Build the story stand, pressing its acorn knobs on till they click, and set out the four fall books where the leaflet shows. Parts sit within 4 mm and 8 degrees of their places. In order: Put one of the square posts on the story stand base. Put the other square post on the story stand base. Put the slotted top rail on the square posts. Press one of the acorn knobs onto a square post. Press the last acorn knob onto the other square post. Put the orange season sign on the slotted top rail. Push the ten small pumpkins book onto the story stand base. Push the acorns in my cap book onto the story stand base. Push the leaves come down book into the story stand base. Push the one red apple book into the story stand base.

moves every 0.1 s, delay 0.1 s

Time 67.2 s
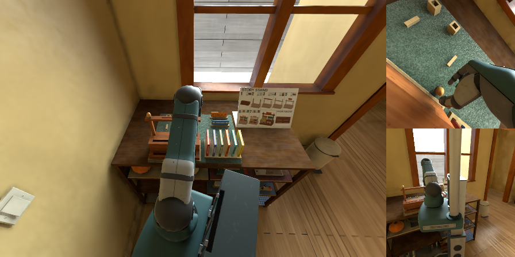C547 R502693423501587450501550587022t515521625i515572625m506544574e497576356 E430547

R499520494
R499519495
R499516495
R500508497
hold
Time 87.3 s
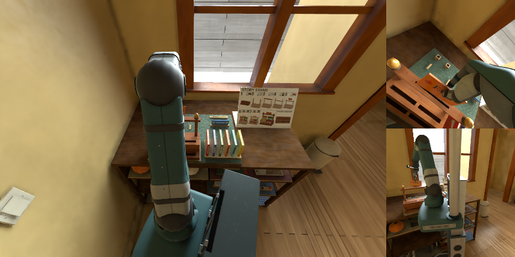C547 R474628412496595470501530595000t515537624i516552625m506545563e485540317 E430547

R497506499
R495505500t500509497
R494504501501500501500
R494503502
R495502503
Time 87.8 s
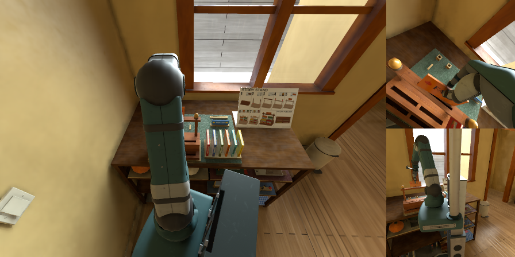C547 R472631412496596471501529596000t515537624i516552625m506545563e485540317 E430547

R497501503501500501500
R499499497508501501500
R502497490516501502500
R505497484520500502500
R506498484519500501500
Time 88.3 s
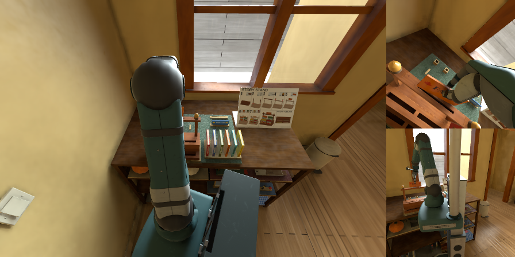C547 R471631411494598481502519598000t515537624i517552625m506545563e485538312 E430547

R504500491512500501500
hold
R500501501500500500500
R500501500
Rt501509497i501491497
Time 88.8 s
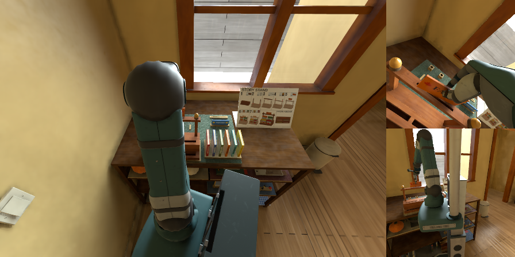C547 R473631408493600499502501600000t515537624i517552625m506545563e486535303 E430547

hold
R500497500
R500493501
R500488501499500500500
R500484502497500500500
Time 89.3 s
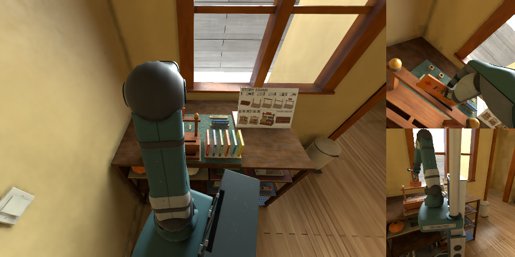C547 R473629408493600499502502600000t515537624i516552626m506545563e486535303 E430547

R500480505495500499500
R500477508492500499500
R500478508491500499500
R500482506493500500500
R500489504496500500500
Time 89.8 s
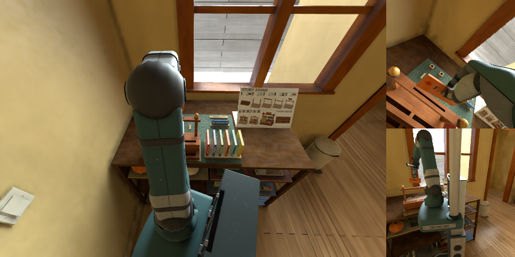C547 R473619411494599487502513599000t515537624i516552626m506545563e486535304 E430547

R500495501
hold
hold
R501503501498502501500
R502507501497505502500
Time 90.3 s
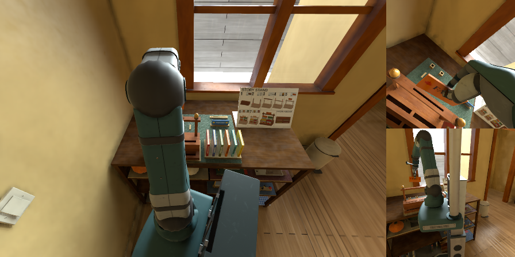C547 R473617411494599485502515599000t515537624i516552626m506545563e486536306 E430547

R502512502495507503500t502509497
R503515502493509503500
R504516502493510503500
R504515502493510503500
R503512501494508503500
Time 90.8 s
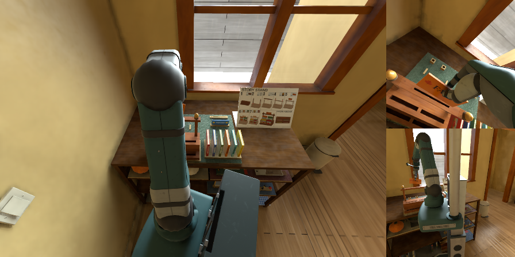C547 R474623412486596476515526595000t515537624i516552626m506545563e486537311 E430547

R502510500496506502500
R501505500498503501500
R501502500
hold
hold
R498504500500498499500
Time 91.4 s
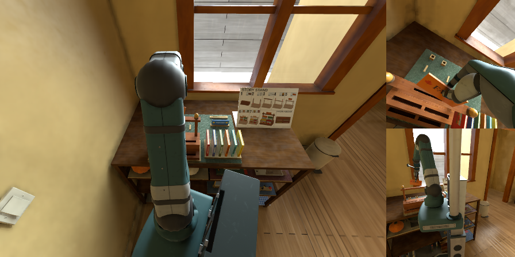C547 R474627412482594472521531593000t515537624i516552626m506545563e486539315 E430547

R496507500501496499500
R494508500
R494505501
R495504501
R496503502
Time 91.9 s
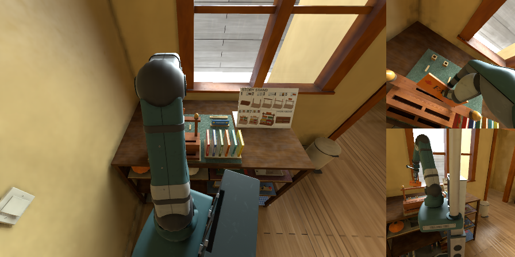C547 R473629412484595472518530594000t515537624i516552626m506545563e485539316 E430547

R497502503
R497501502502500500500
R500499496509501501500
R503497489516501502500
R506496485520501501500
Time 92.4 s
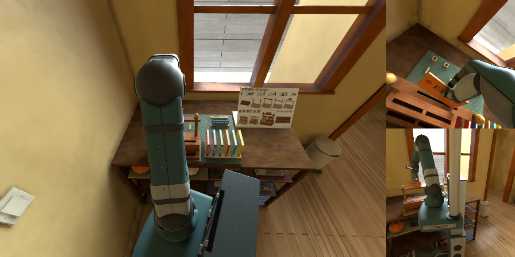C547 R471630412483596477518526595000t516537624i516553626m506545563e485539314 E430547

R508498485519501501500
R506500491512500500500
R502501496505500500500
R500501500
hold
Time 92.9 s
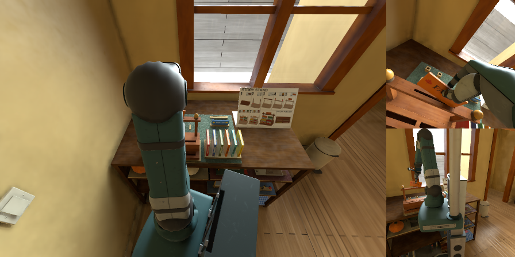C547 R474630408481598502519502598000t516537624i516553626m506545563e486534302 E430547

hold
hold
R500502496504499499500
R501504493508498499500
R500505493508498499500
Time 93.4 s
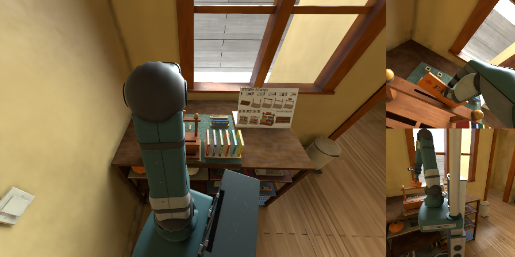C547 R474630408481598502519501598000t516537624i516553626m506545563e486534301 E430547

R499505496505499500500
R498506499
R498506500501500500500
R499505499
R499504500
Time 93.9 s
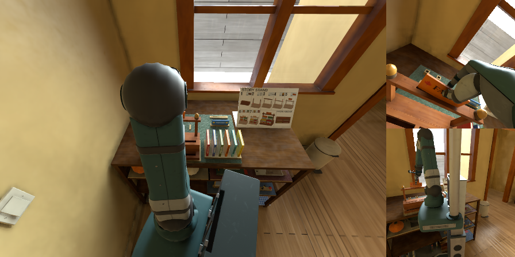C547 R473633406482598511516492598000t516537624i516553626m506545563e486534299 E430547

R499504500
R499504500500500501500
R497503499
R496502500
R497501500
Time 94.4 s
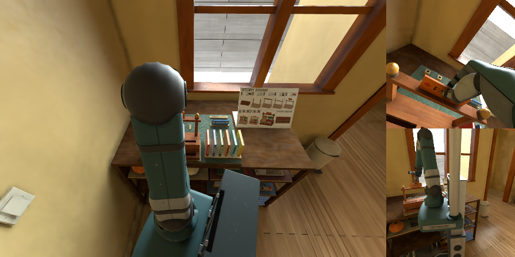C547 R472634406482598512516491598000t516537624i516553626m506545563e486534300 E430547

hold
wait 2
Rt501504499i501495499
Rt501500500i500499500
Rt500498500i500502500
Rt500496500i500504500
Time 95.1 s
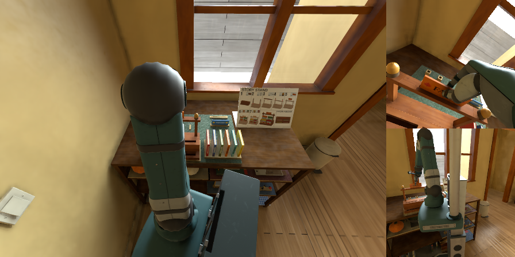C547 R472635406481598512516491598000t516537624i516554626m506545563e486534301 E430547

Rt500492500i499511499m500499503
Rt500491500i498514498m500499506
Rt500496500i499510498m500499504
Rt500501500i500503500m500498504
Ri500499501m500498504
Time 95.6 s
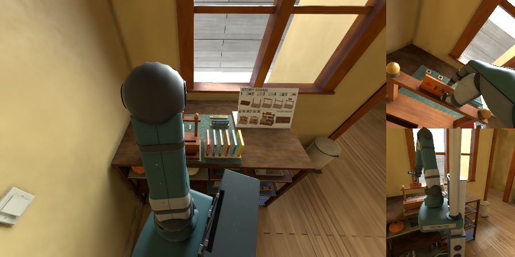C547 R472635406481598512516491598011t515528624i515565624m506544568e486534301 E430547

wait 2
Rm500501502
hold
R499497500t500498500i500502500
R499493500m500501501
R500485500m500501501
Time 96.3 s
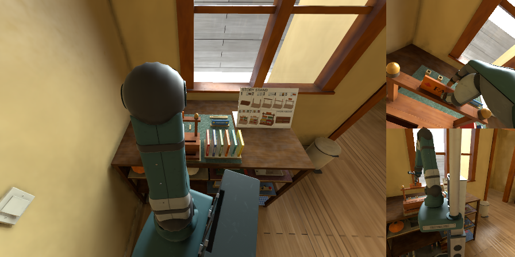C547 R472634406481598512516492598009t516530624i515564626m506542573e486534300 E430547

R500477500t500499500
R500475500
R500481500
R500489500
R500495500
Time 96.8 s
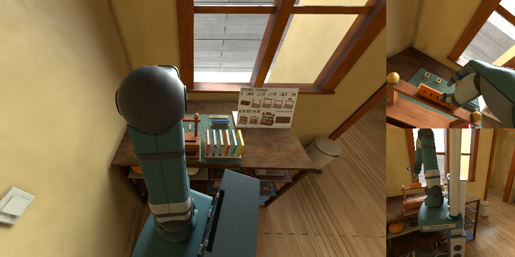C547 R471625406481597512516491598011t515528624i515566626m506543574e486533295 E430547

hold
hold
hold
B498500501
B494500502
B488500504
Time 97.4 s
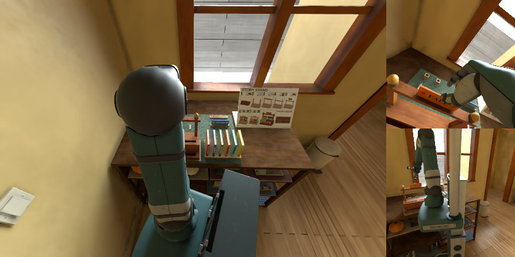C547 R472623406481598512516491598011t515528624i515566626m506543574e487533294 E430547

B481500506
B473500508
B467500510
B461500512
B455499514
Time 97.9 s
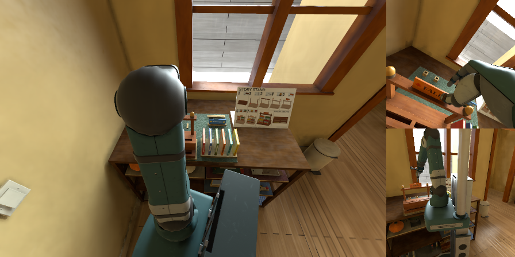C547 R472623406481598512516491598011t515528624i515566626m506543574e487533294 E430547

B449499515
B443499516
B439499516
B435499519
B432499520
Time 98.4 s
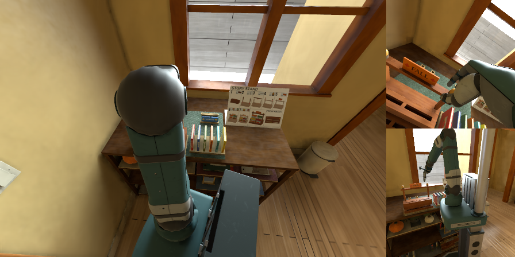C547 R472623406481598512516491598011t515528624i515566626m506543574e490533293 E430547

R500500500 B429499521
B426498522
B424498523
B423498522
B422499521
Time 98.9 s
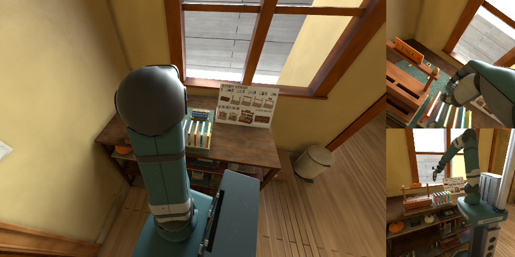C547 R472623406481598512516491598012t515528624i515566626m506543574e487533294 E430547

B423498522
R499500500 B423498523
B425498522
B426499520
B429499520
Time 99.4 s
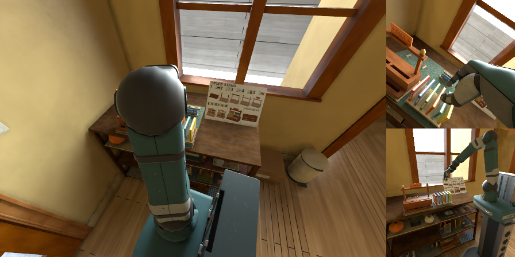C547 R471623406481597512516491598012t515528624i515566626m506543574e487533294 E430547

B432499520
B436499520
B440499518
R500500501 B445499516
B450499515
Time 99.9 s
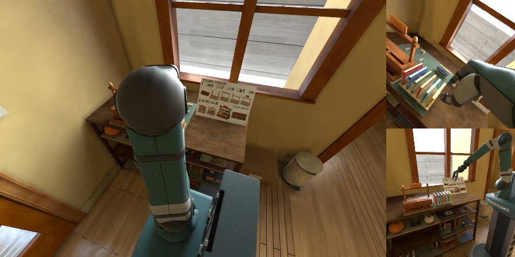C547 R471623406481597512516491598012t515528624i515566626m506543574e486533294 E430547

B456499513
B461499511
B468499508
B474500506
B482500504
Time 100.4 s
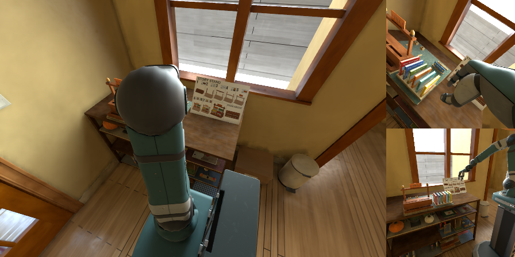C547 R471623406481597512516491598012t515528624i515566626m506543574e486533294 E430547

B488500504
hold
hold
hold
R500500500
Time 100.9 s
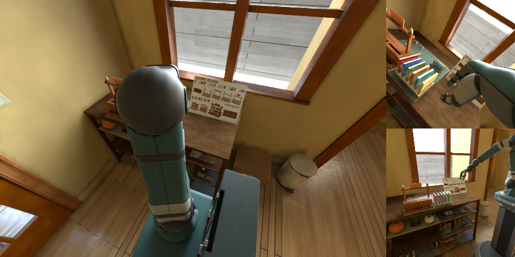C547 R471623406481597512516491598012t515528624i515566626m506543574e486533294 E430547

hold
hold
hold
R497503504501497498500
R494507508501494496500
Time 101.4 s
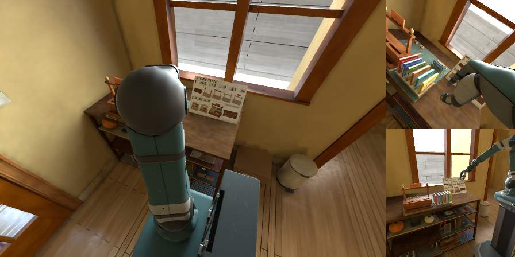C547 R472623406481598512516491598012t515528624i515566626m506543574e487533294 E430547

R489513516502489492500
R485517522503485489500
R481523528505481486500
R478526532506479484500
R475528534507477483500
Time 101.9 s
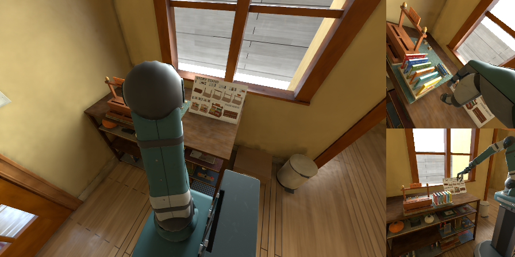C547 R466630415494599513493486599012t515528624i515566626m506543574e484536306 E430547

R475529534507477482500
R475529533507478482500
R476529532508479482500
R476529532509479482500
R476529532509479482500
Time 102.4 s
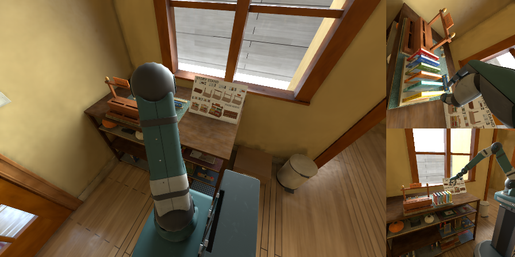C547 R455645433517595526452485586012t515528624i515566626m506543574e478546327 E430547

R475529533509480482500
R476528532509481482500
R479526529508483484500
R482522524507485486500
R487516517506489490500
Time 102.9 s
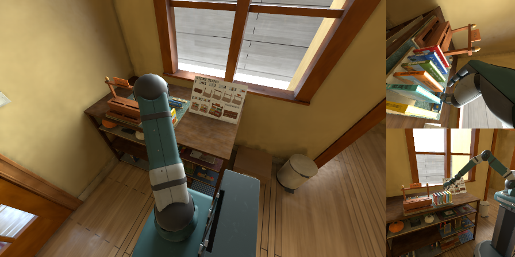C547 R445659450533582548422495563012t515528624i515566626m506543574e471561343 E430547

R491510511504493493500
R495505505
R498501501501499499500
hold
hold
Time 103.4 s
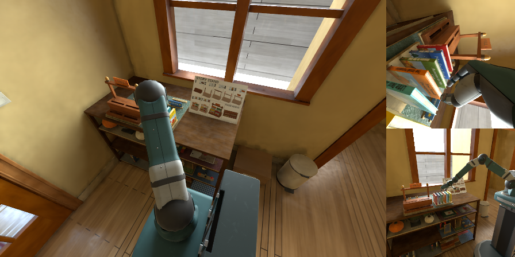C547 R441664456535575556415500553012t515528624i515566626m506543574e468567347 E430547

R500505500
R500512500
R500519500
R500522500
R501521500
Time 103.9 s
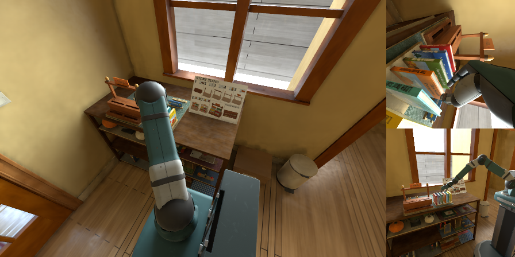C547 R441668456535575556415500553012t515528624i515566626m506543574e467569349 E430547

R501516500
R500509499
hold
hold
R500500500t500505500i500495500
